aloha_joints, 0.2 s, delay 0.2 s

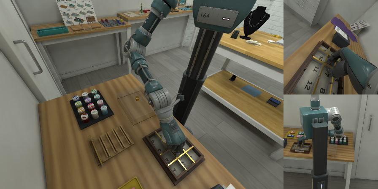R joints 26 24 -64 91 43 -43 -13, 428 81 39, 2 7 -100, 42 90 8, 9, tips 14 35 124, 24 59 126, 7 60 125, -10 40 61, -21 38 55. Torso joints 901. Base. Camera 735 96 586, -61 -38 -69, -56 83 4
[0.460, 0.426, -1.118, 1.594, 0.758, -0.742, -0.224, 0.10, 0.014, 0.035, 0.124, 0.024, 0.059, 0.126, 0.007, 0.060, 0.125, -0.010, 0.040, 0.061, -0.021, 0.038, 0.055, 0.901, 0.000, 0.000, 0.000]

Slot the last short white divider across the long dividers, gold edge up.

[0.489, 0.504, -1.054, 1.654, 0.793, -0.792, -0.174, 0.12, 0.015, 0.034, 0.124, 0.024, 0.060, 0.126, 0.007, 0.060, 0.125, -0.010, 0.041, 0.064, -0.021, 0.038, 0.059, 0.901, 0.000, 0.000, 0.000]
